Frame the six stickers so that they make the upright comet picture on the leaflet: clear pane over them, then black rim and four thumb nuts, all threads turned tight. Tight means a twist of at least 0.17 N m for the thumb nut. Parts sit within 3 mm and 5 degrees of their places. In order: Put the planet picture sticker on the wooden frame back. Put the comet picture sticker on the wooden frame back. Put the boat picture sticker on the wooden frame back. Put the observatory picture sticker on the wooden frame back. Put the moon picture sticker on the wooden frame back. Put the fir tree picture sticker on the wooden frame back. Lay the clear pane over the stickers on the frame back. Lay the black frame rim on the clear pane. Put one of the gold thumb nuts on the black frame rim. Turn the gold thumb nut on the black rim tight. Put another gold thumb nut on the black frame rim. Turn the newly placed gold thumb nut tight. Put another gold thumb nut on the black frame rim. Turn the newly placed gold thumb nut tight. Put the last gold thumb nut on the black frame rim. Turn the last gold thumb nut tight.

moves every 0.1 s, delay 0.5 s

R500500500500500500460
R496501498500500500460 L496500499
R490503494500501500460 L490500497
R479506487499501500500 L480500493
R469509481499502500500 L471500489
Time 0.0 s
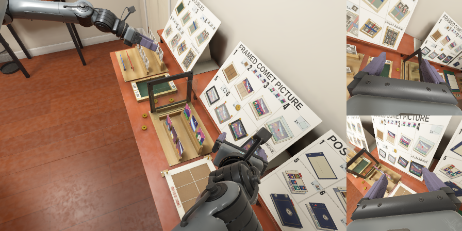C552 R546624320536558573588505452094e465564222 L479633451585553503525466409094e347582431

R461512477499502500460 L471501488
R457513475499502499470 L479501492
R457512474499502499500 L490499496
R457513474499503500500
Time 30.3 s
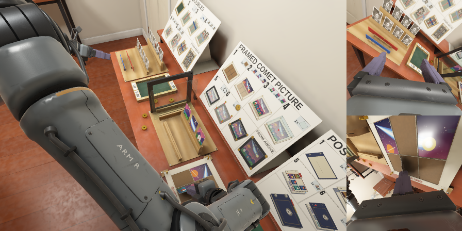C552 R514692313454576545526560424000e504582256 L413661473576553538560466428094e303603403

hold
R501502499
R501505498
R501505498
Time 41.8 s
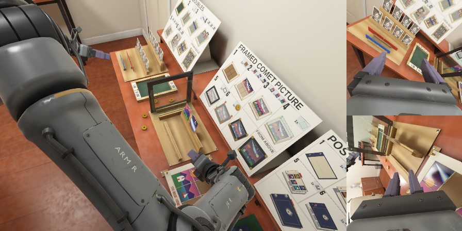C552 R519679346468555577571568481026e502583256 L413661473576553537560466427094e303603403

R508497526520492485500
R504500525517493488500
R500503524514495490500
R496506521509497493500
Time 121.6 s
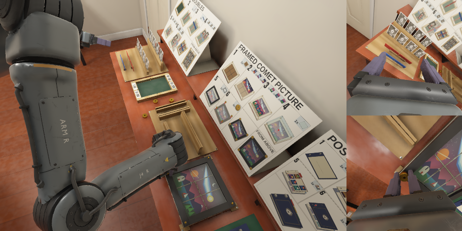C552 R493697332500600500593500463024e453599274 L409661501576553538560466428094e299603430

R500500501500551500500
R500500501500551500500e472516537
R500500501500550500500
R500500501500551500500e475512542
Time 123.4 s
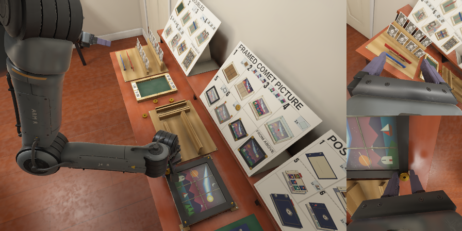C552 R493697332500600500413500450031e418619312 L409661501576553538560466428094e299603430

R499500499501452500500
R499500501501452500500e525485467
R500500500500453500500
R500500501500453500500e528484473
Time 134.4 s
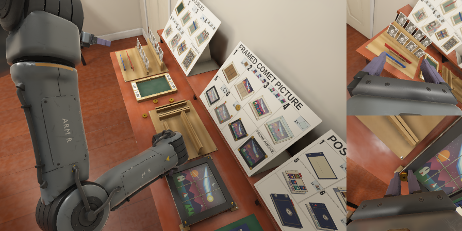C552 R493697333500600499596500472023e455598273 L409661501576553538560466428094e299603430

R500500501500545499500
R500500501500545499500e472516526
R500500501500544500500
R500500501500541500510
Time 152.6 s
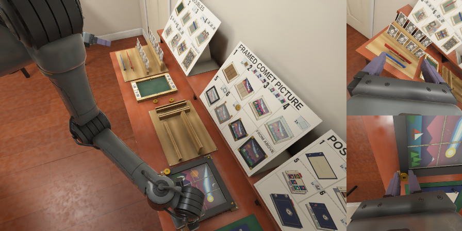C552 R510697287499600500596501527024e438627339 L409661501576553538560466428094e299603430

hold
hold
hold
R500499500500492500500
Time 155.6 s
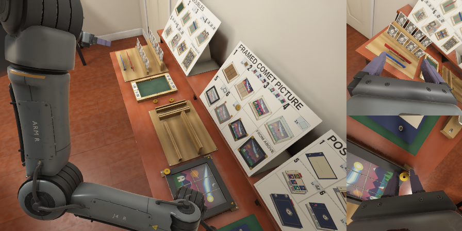C552 R509697287500600500469500405031e438608283 L409661501576553538560466428094e299603430

hold
hold
R500500501500500500492
hold
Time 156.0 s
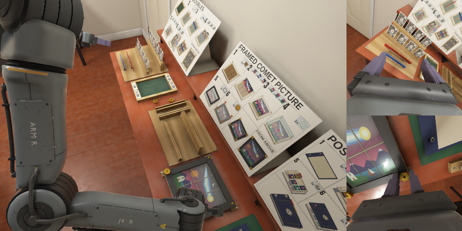C552 R510696287500600500518500402024e440602276 L409661501576553538560466428094e299603430

hold
R500500500500522500500e494511511
R500500500500544500500
R499500501500551500500e491519524
R500500500500551500500
R501500500500551500500e495518525
R501500500500551500500
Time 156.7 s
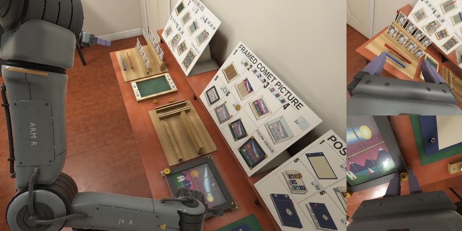C552 R510696287500600500505500400024e439604278 L409662501576553538560466428094e299603430

R500500500500551500500e498517528
R500500500500551500500
R500500500500551500500e501515530
R501500500500550500500
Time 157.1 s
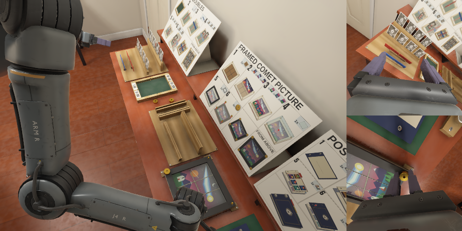C552 R510697287500600500433500426024e436612289 L409661501576553538560466428094e299603430

R501501500500550500500e504513533
R500501500500551500500
R500501500500551500500
R500501500500551500500
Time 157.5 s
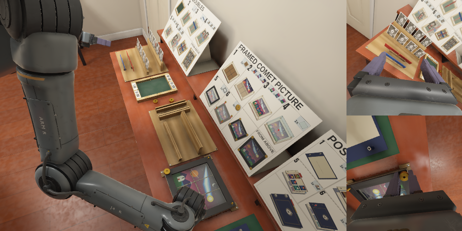C552 R510697287500600500400500495024e436619301 L409661501576553538560466428094e299603430

R500501500500551500500
R500501501500551500500
R500501501500551500500
R500501501500551500500
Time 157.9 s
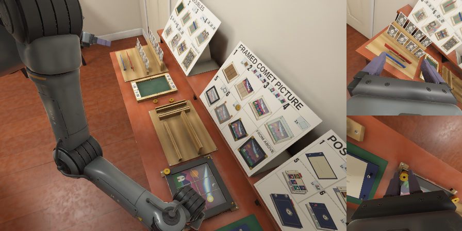C552 R510697287500600500426500567024e438625316 L409661501576553538560466428094e299603430

R500501501500551500500
R500501501500551500500
R500501501500551500500
R500501501500551500500
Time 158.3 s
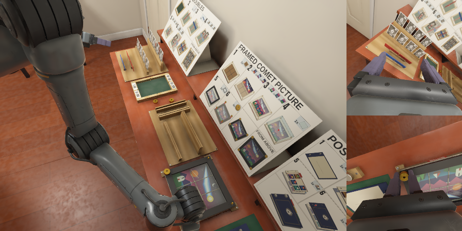C552 R510697287500600500495500600024e439627329 L409662501576553538560466428094e299603430

R500501501500550500500
R500501501500547500510
R500501501500530500507
R500501501500511500500
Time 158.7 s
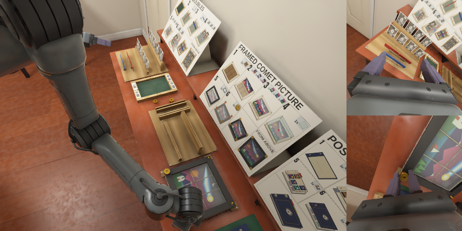C552 R510697287499600500560500580024e439627335 L409661501576553538560466428094e299603430

hold
hold
hold
hold
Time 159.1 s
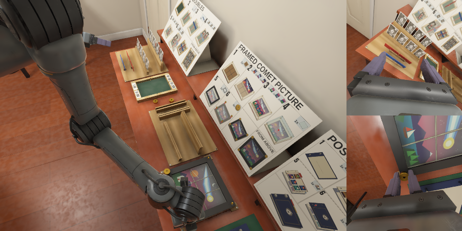C552 R510697287499600500598501519024e438627339 L409661501576553538560466428094e299603430

hold
hold
R500499499500492500500
R500499499500482500500
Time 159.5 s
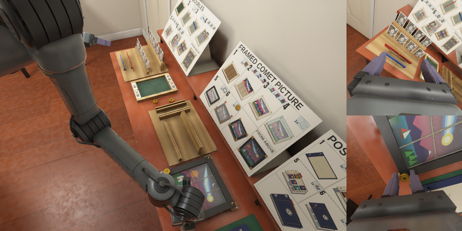C552 R509697288499600500599501517031e438627340 L409661501576553538560466428094e299603430

R500500500500467500500
R500500500500453500500
R500500499500447500500
R500500499500446500500
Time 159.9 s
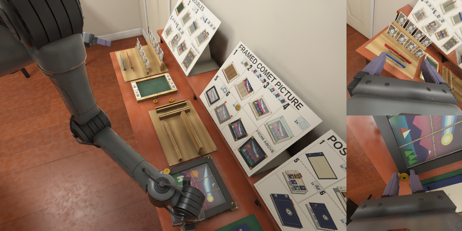C552 R510697288499600500598501522031e438627339 L409661501576553538560466428094e299603430

R500500500501446500500
R501500500501446500500e504500482
R500500500500447500500
R499500499500447500500
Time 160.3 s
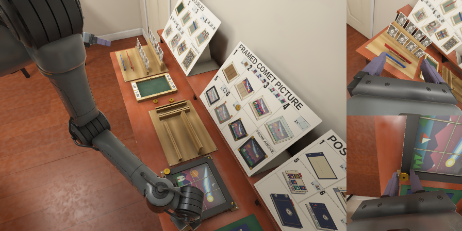C552 R510697287499600499565501576031e438627336 L409661501576553538560466428094e299603430

R500500500501447500500
R501500501501446500500
R501500500500447500500
R500500499500447500500
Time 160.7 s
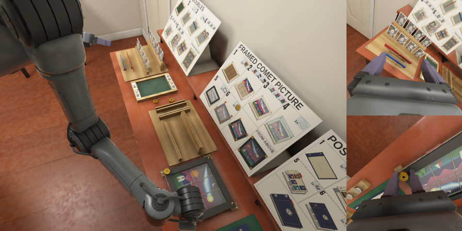C552 R510697287500600499487501599031e439627328 L409661501576553538560466428094e299603430

R500500500500447500500
R500500500501447500500e497486464
R500500500501447500500
R500500500500447500500e499484469
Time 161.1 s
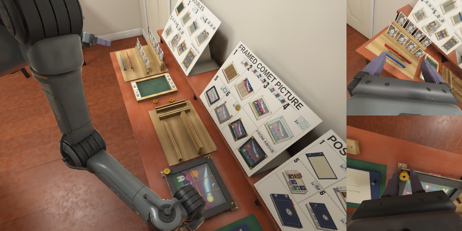C552 R510697287500600499418501557031e438624314 L409661501576553538560466428094e299603430

R500500500500447500500
R500500501501446500500e503483473
R500500500500446500500
R500500500500446500500e505482475
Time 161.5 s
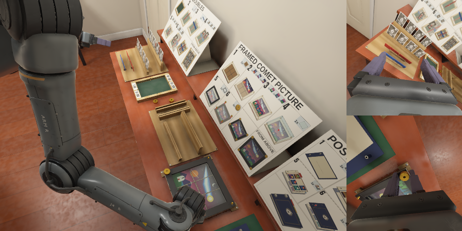C552 R510697287500600500403500478031e436618298 L409661501576553538560466428094e299603430

R500500500500447500500
R500499500501450500486
R500499500501469500500e505489487
R501500500500489500500
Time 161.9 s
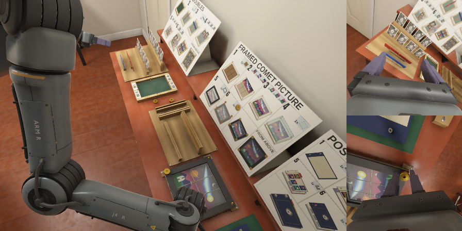C552 R510697288500600500451500413031e437610285 L409661501576553538560466428094e299603430

R500501501
hold
hold
R500501500501500500492
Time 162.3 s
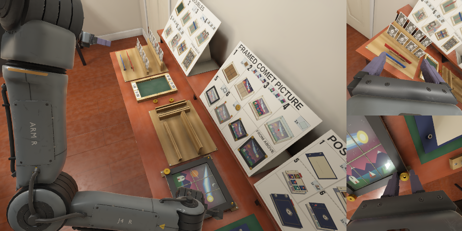C552 R510697287500600500517500401029e440603276 L409662501576553538560466428094e299603430

hold
hold
R500500501500522500500
R500501501500544500500e491517520
R500501501500551500500
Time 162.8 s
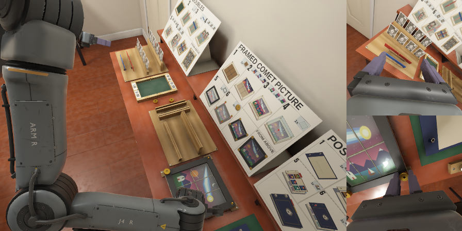C552 R510697287500600500519500402024e440603276 L409661501576553538560466428094e299603430

R500501501500552500500e492519525
R500501500500552500500
R500501500500551500500e496518527
R500501501500551500500
